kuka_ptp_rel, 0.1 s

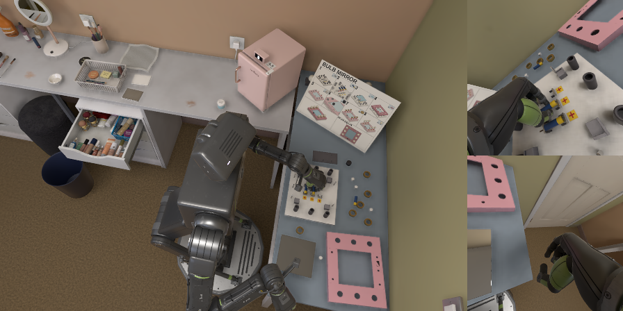R joints -4 38 -13 137 13 -108 73, 321 -276 88, -12 16 -98, 72 -66 -20, 6, tips 18 32 106, 18 62 108, 7 43 74, -10 40 66, -21 39 60. L joints -2 26 -16 120 8 -73 27, 418 215 35, 4 0 -100, -100 0 -4, 1, tips 16 -34 124, 16 -57 125, 7 -44 69, -10 -40 61, -21 -39 55. Torso joints 443. Base. Camera 170 -456 1441, -9 48 -87, 98 19 0

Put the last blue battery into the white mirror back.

R: GRIP(6.3)
L: GRIP(0.0)
